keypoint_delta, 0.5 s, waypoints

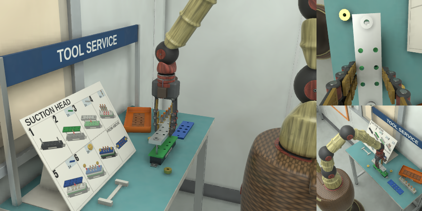R 36 492 1137, 0 100 -1, -94 1 34, 45. Base. Camera 605, 1 34 94, 100 -3 0

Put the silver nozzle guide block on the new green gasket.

R504508519491499505509499499 B500500500
